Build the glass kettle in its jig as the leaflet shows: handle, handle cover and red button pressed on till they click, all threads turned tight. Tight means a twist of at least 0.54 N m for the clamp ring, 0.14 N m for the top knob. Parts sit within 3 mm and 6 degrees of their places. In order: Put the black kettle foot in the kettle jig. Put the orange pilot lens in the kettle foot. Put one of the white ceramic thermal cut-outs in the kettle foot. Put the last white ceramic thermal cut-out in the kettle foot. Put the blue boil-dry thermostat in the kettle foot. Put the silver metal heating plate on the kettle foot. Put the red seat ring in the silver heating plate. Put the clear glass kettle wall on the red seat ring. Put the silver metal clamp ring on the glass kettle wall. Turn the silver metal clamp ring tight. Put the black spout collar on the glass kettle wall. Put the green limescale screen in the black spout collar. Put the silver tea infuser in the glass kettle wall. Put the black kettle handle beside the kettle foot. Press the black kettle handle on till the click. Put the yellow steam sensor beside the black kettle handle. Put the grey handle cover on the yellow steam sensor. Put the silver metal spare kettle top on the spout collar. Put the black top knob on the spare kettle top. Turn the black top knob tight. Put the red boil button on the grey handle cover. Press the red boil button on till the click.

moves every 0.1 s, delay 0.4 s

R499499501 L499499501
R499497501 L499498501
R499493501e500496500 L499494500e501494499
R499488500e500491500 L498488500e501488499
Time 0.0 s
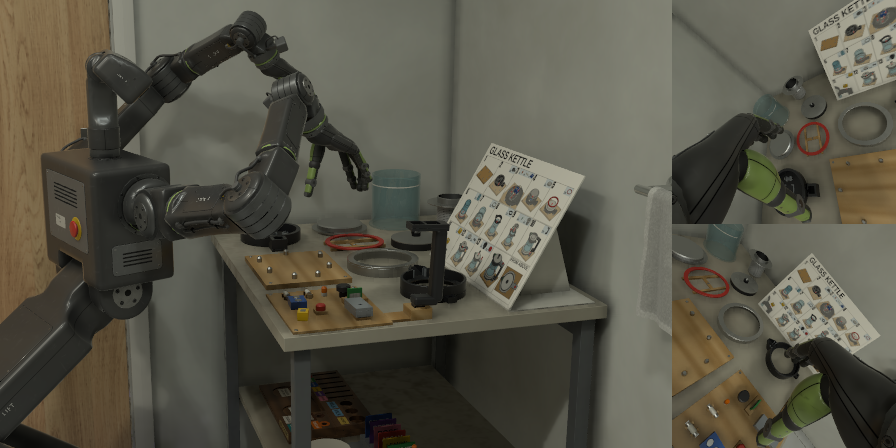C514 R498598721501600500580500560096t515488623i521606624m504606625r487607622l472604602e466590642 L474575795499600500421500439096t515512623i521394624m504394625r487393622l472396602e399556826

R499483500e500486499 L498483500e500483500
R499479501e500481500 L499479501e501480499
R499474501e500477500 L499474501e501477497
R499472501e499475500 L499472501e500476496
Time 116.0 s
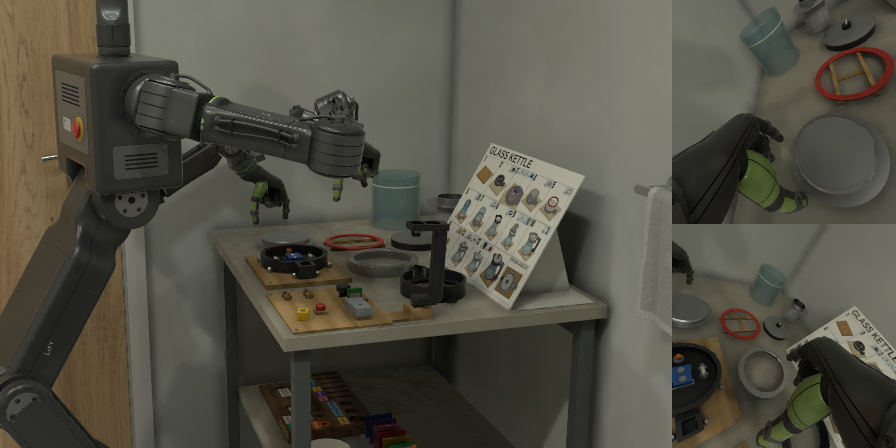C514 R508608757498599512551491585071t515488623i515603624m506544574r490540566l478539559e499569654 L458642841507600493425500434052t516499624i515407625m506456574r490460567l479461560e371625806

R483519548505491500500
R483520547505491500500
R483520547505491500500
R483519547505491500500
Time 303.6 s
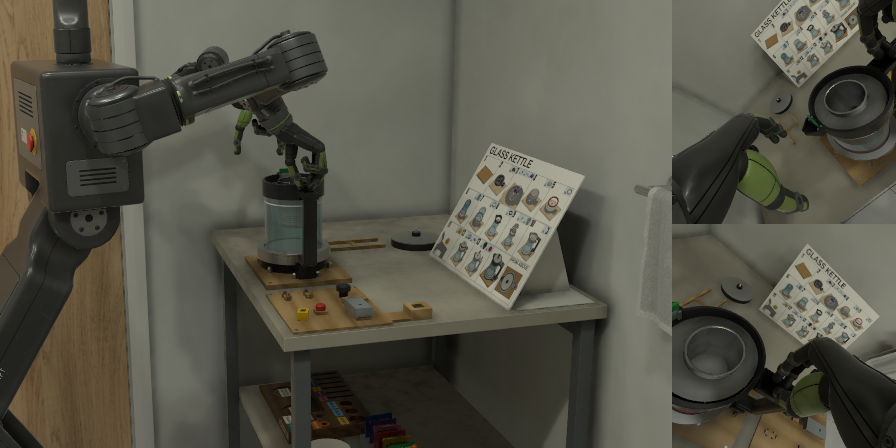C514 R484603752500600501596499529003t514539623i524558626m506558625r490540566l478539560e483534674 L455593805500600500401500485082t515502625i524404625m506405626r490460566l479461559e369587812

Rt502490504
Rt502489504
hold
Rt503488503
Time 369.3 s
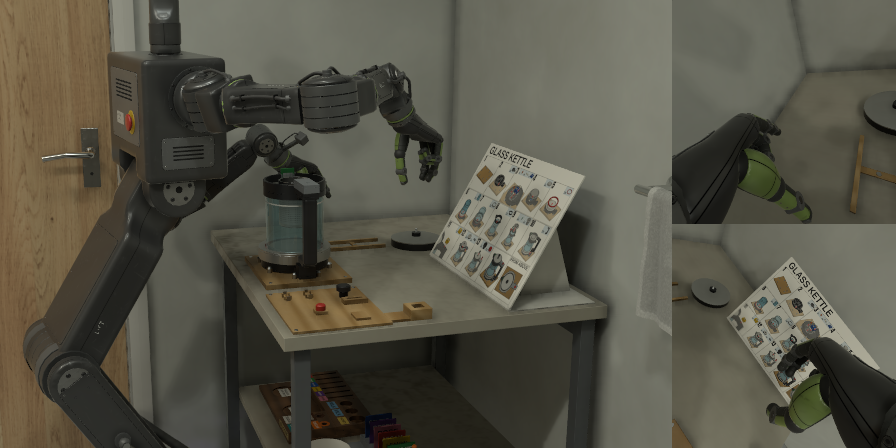C514 R540596734500600500578500563045t515517624i523577625m507577625r490540566l479539560e496549645 L486634851537593493453512413071t516512623i515395624m506457574r490460566l479461559e393633816

hold
hold
hold
hold
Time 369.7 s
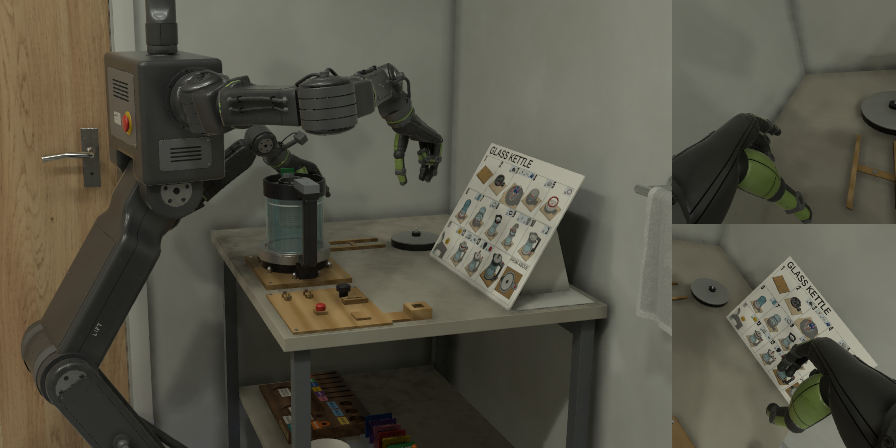C514 R540596732500600501578499563045t515517624i523577625m507577625r490540566l479539560e496549645 L486633849537593494453513413071t516512623i515395624m506457574r490460566l479461559e393633816

hold
hold
hold
hold
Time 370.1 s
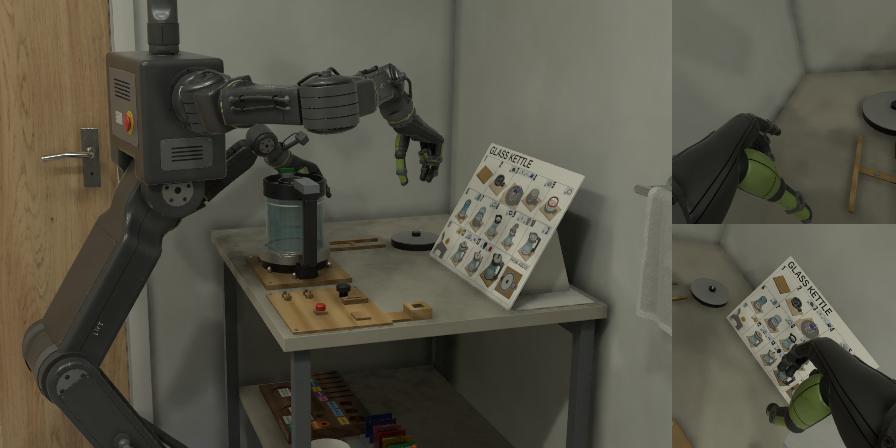C514 R540596733500600500578500563045t515517624i523577625m507577625r490540566l479539560e496549645 L486634850537593494453513413071t516512623i515395624m506457574r490460566l479461559e393633816

hold
hold
hold
hold
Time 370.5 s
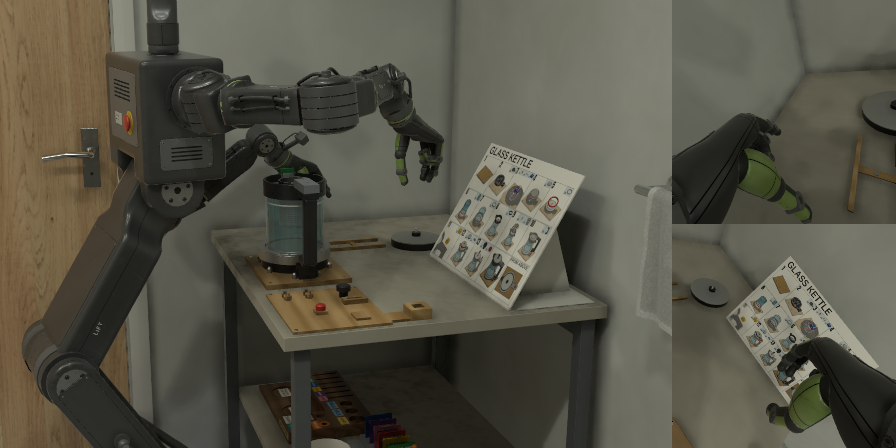C514 R540596733500600500578500563045t515517624i523577625m507577625r490540566l479539560e496549645 L486634850537593494453513413071t516512623i515395624m506457574r490460566l479461559e393633816

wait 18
L508500498501504501500t499491502i499510502e505497511
L519502495502508503500t499485502i499518498e512495517
L530503492503513504500i500517496
L537503489504516505500i500513489
L540503488505518506500i501512485
L541504487505518506500i501511488e533486520
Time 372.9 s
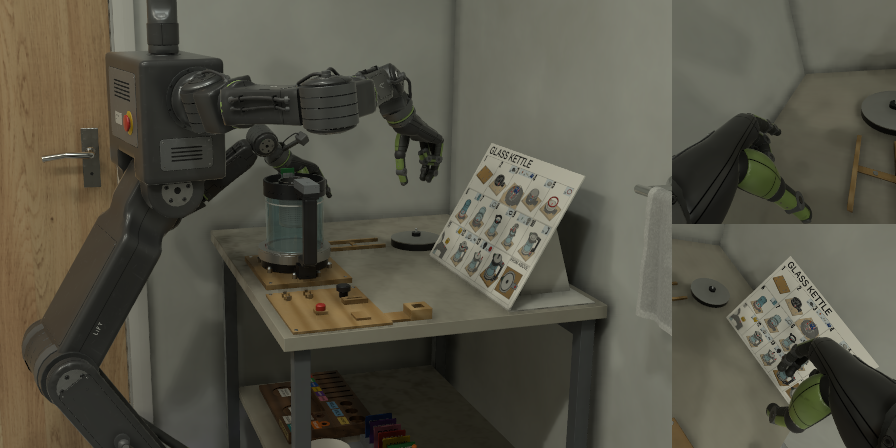C514 R540596732500600500578500563045t515517624i523577625m507577625r490540566l479539560e496549645 L487634849536593493451513414069t516511623i515396624m506457574r490460566l479461559e394632817

L541504487504518506500t500509498i500500499e534484518
L541504488504518506500t500497500i500503498m500500498r500500499l500500499e536483512
L542503487504518505500t500497498i500502498m501500500r500500501l500501500e537479514
L542503487504518505500t500492493i501502496e537474515
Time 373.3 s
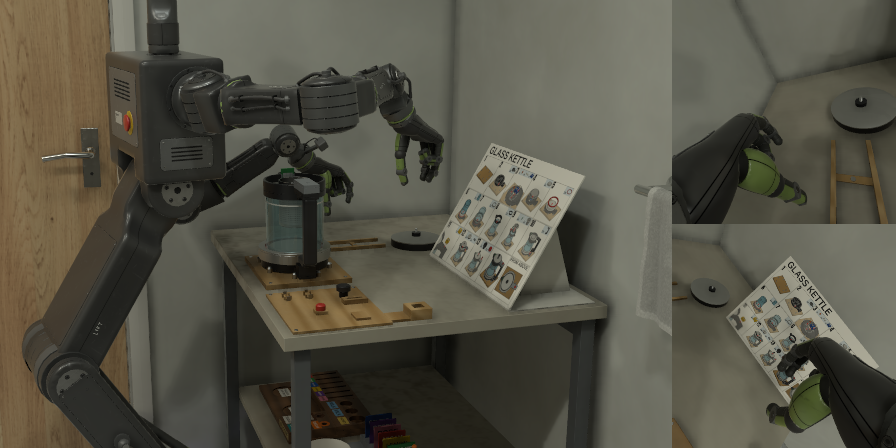C514 R540596733500600500578500563045t515517624i523577625m507577625r490540566l479539560e496548645 L503636845527596492432513428043t515495627i515419615m506457574r490460566l479461559e405629824

L541503488504518505500t500494490i500502499m500500501r500500501l500500501e538470514
L541503488504518505500t501488483e540468509
L540504488504517505500t501489487i500502500e541468499
L538503488504516505500t500493495i500502499
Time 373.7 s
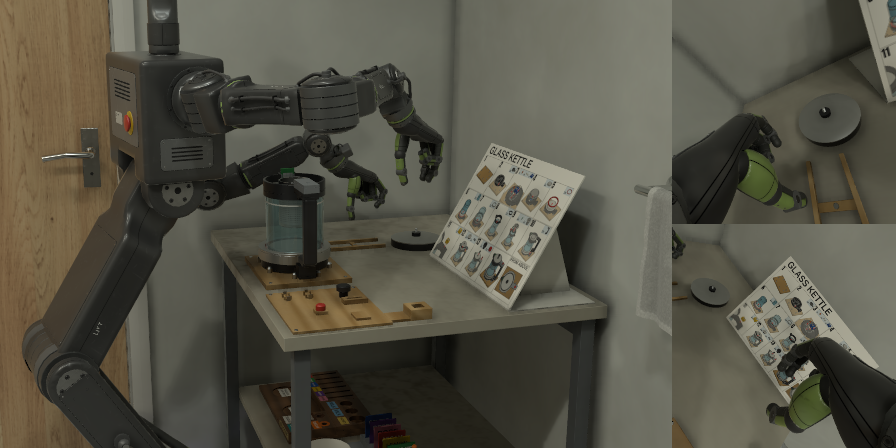C514 R540596732500600500578500563045t515517624i523577625m507577625r490540566l479539560e496549645 L521638839515599493414510449041t515496625i516425609m506457573r490460565l479461559e421621831

L531501490503514504500t500498503i501506498m500500498r500499498l500500498
L521501493502510502500t500498499i500501500m500499500r500500499l500500499
L510500496501505500500t501495495i501504499m500500499r500500498l500500499
Lt501490493i501506498m500500497r500500497l501500498
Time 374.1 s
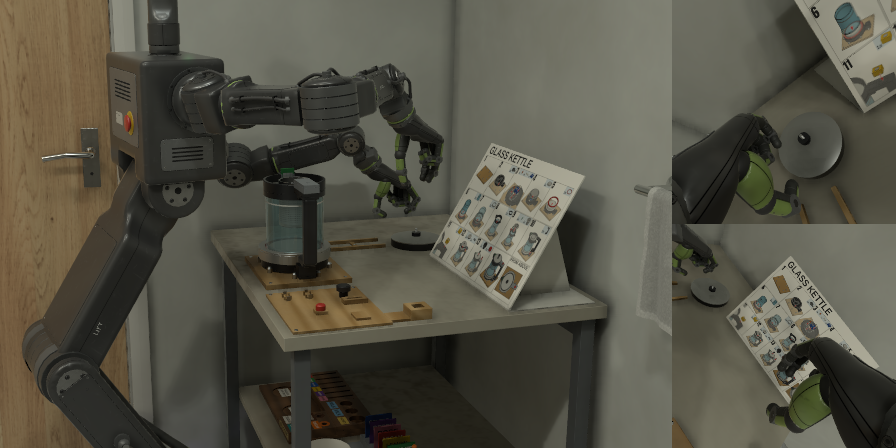C514 R540596732500600500578500563045t515517624i523577625m507577625r490540566l479539560e496549645 L539640833505600496404504474027t516483609i516426608m506457574r490460566l479461560e437608835

L499498500t500500499i499497501m500500501r500500501l500500501
L499499500500500500500t500503501
L499499500l500500502
L499500500
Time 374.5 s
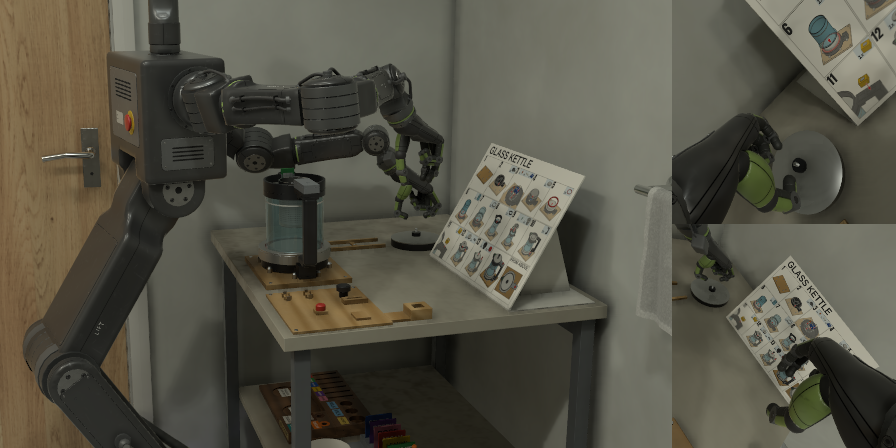C514 R540596732500600500578500563045t515517624i523577625m507577625r490540566l479539560e496548645 L549642830500600500401500489022t516479608i517430607m506456574r490460565l478461559e448599831

L499506501
L499513501
L499517501
L498517500
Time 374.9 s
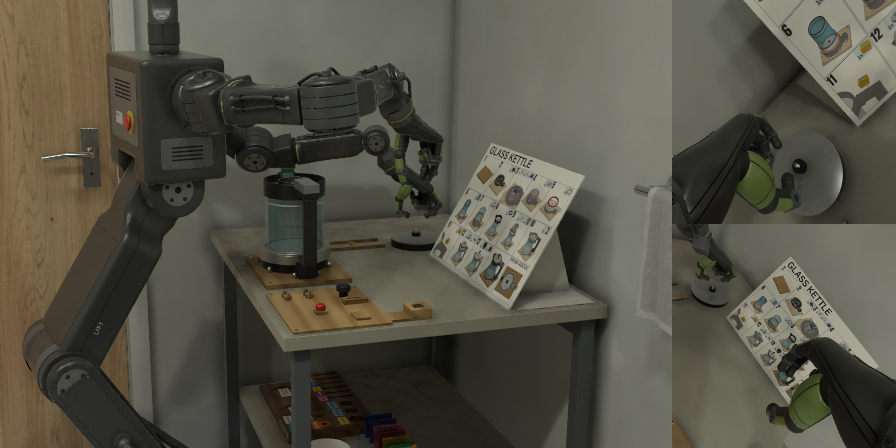C514 R540596733500600500578500563045t515517624i523577625m507577625r490540566l479539560e496548645 L549641830500600500401500489022t516479606i516427608m506456574r490460566l478461560e449598830

L498516500
L499514500
L499508500
L498502500
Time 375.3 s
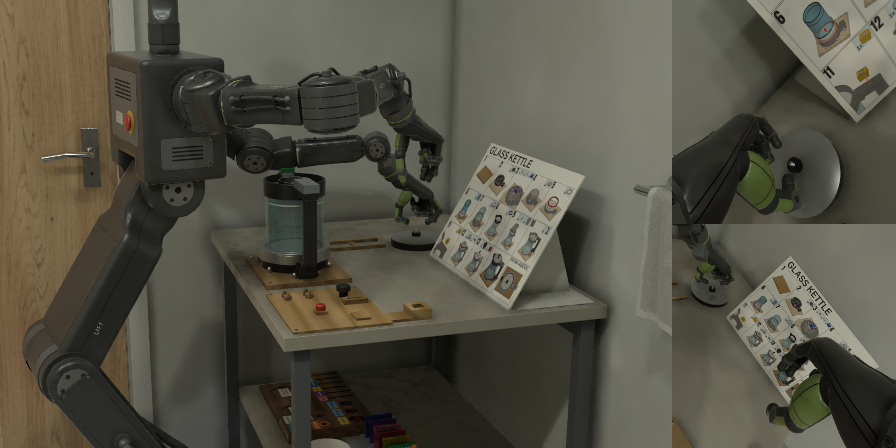C514 R540596732500600500578500563045t515517624i523577625m507577625r490540566l479539560e496548645 L549647830500600500401500489023t517480607i516427608m506456574r490460566l479461560e449599829

hold
Lt501488500i502512500
hold
Li501511500
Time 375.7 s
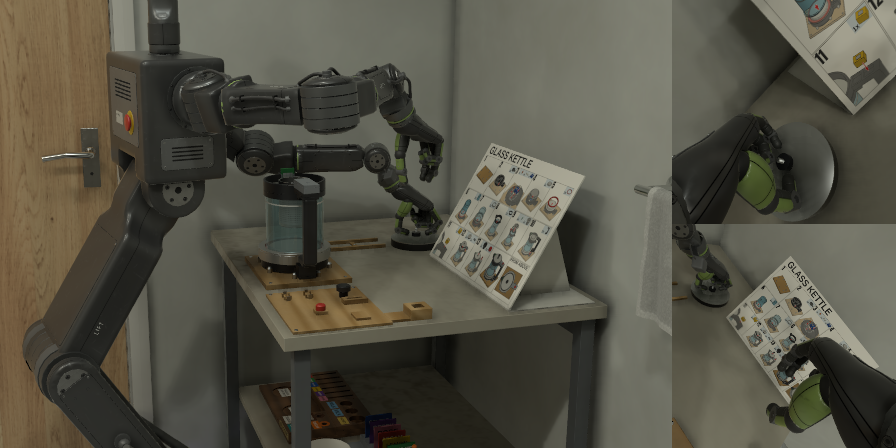C514 R540596732500600500578500563045t515517624i523577625m507577625r490540566l479539560e496548645 L549652830500600500401500489023t517480607i516427608m506456575r490460566l479461560e449600827

Lt500499500
Lt500504499i500501499m500500499r500500499l500500499
Lt500501497i501504497m500500497r500500497l500500497
Lt500497497i501506497l501500497
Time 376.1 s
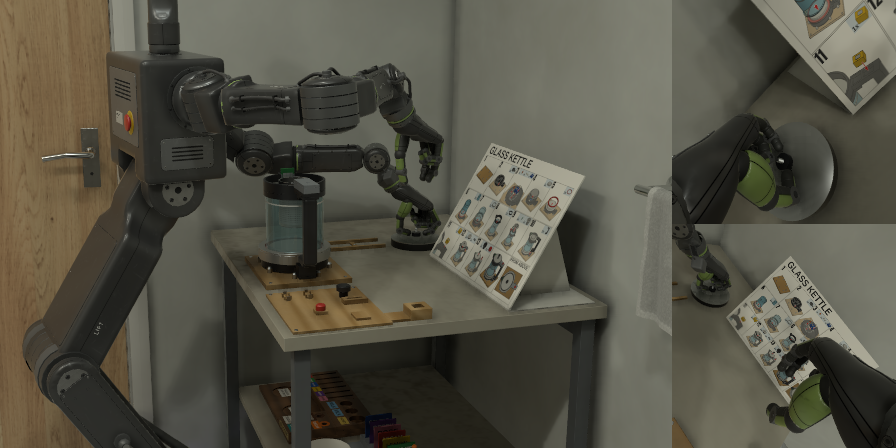C514 R540596732500600500578500563045t515517624i523577625m507577625r490540566l479539560e496548645 L549653830500600500401500489011t517472607i518435608m506456574r490460566l479461560e449600828

Lm500500497r500500497
L499498500t501493498i501508498m500500497r500500497l501499497
Lt501493498i502509497m500500497
Lm500500497r500500497
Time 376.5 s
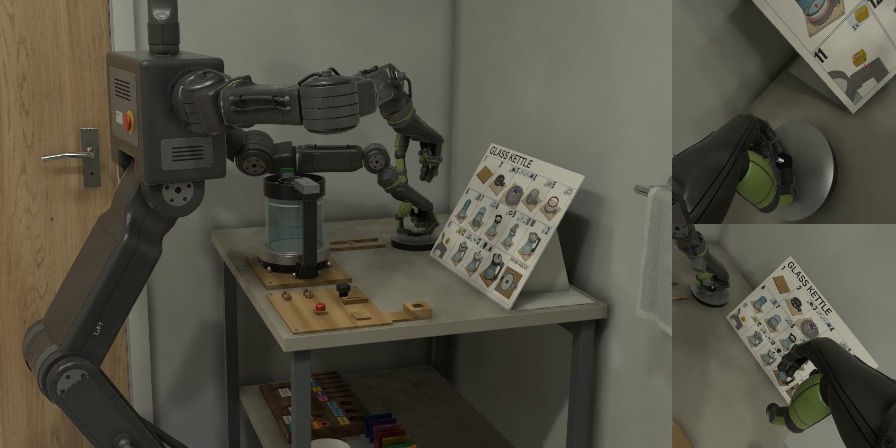C514 R540596732500600500578500563045t515517624i523577625m507577625r490540566l479539560e496548645 L549653830500600500401500489011t517473606i518438607m506456573r490460565l479461559e449600828

Lt500494497i502510496m500500497r500500497l500500498
hold
L499496500m500500497r500499497l500500498
L498489500
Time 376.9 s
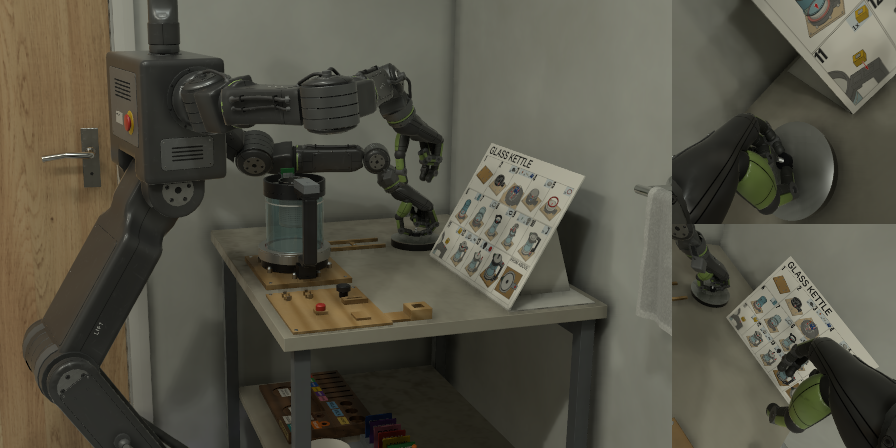C514 R540596732500600500578500563045t515517624i523577625m507577625r490540566l479539560e496548645 L549653830500600500401500489008t518471606i518439608m506456569r490460561l479460555e449600828

L499479501m500500497l500499498
L499470500
L499464500m500499498r499499499
L498461500
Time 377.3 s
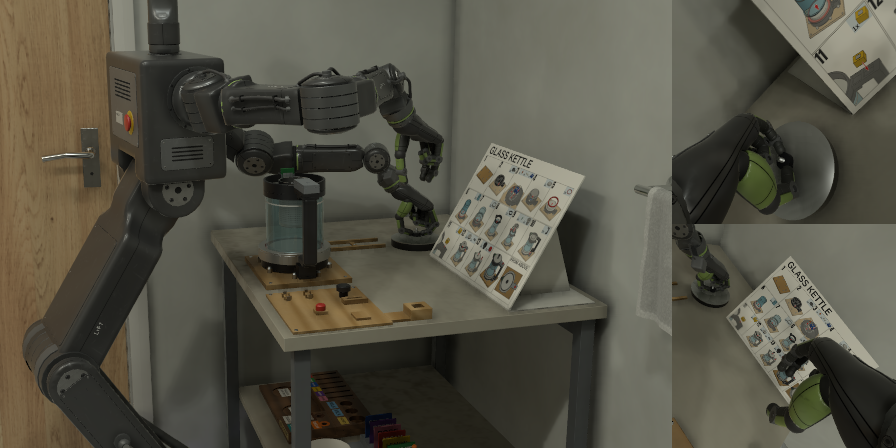C514 R540596732500600500578500563045t515517624i523577625m507577625r490540566l479539560e496548645 L549652830500600500401500489008t518470607i519439608m506456566r491460558l479460553e449600828

L499461500
L499464500r500498499l500499500
L499469500
L498478500
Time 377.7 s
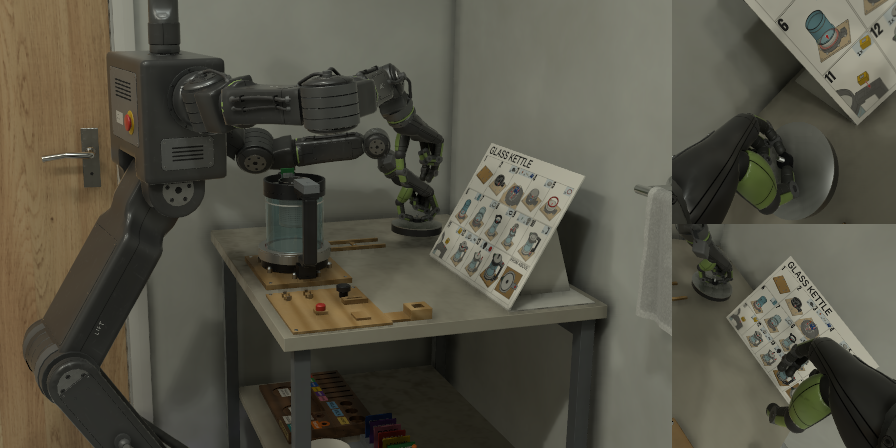C514 R540596732500600500578500563045t515517624i523577625m507577625r490540566l479539560e496548645 L549641830500600500401500489008t518470607i519438608m506456563r490459557l479459551e449599830

L499486501
hold
hold
L498499500
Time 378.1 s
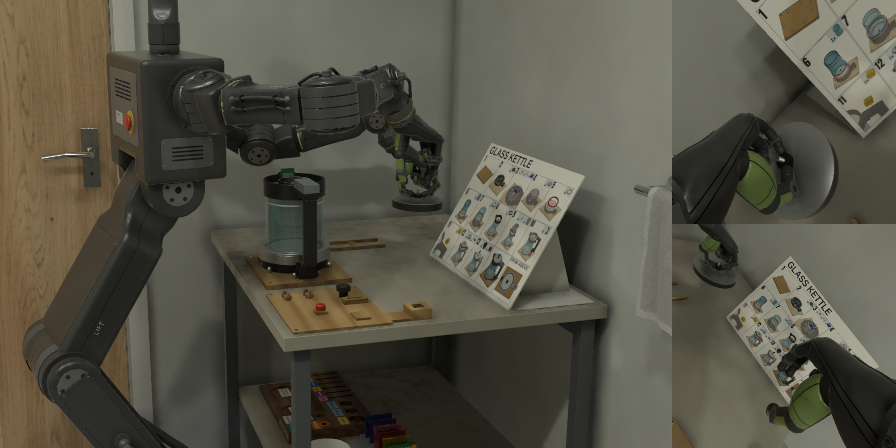C514 R540596732500600500578500563045t515517624i523577625m507577625r490540566l479539560e496548645 L549627830500600500401500489008t518470607i519438608m506455563r490457556l478458551e450594832

hold
hold
B499499500
B494494499
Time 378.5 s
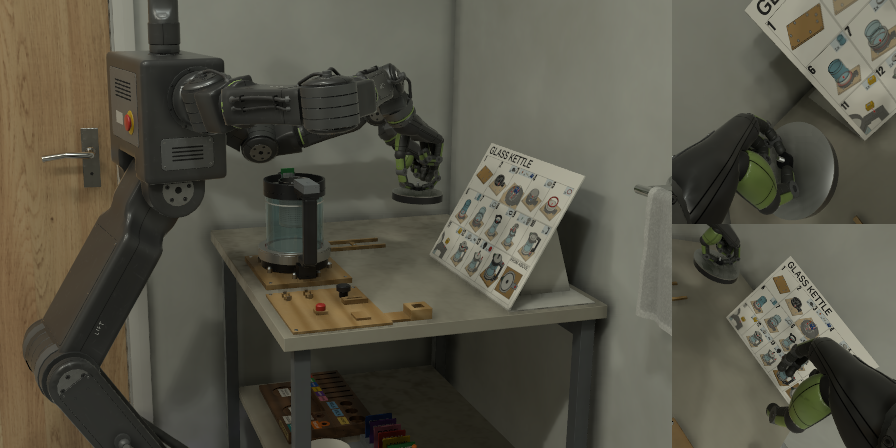C514 R540596732500600500578500563045t515517624i523577625m507577625r490540566l479539560e496548645 L549623830500600500401500489008t518470607i519438608m506455563r490457556l478458551e451593833

B487487498
B480480496
B474473495
B467467494
B462463493
